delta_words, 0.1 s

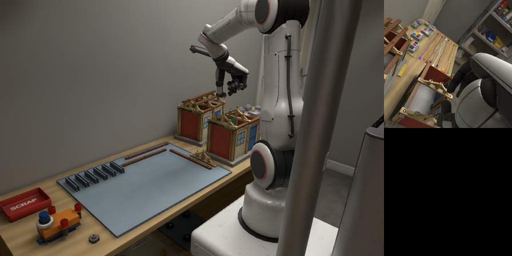R 165 323 1214, 3 100 4, 72 -5 69, 8, tips 25 46 155, 25 88 156, 9 61 105, -14 57 94, -30 55 84. Base. Camera 616, 1 36 93, 100 -4 0

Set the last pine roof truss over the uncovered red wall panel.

R left 42 down 27 near 42 tipnear 1 cw 1 tipleft 1 close 1t500500500i500499500m500500500r500500499l500500500 B500500500
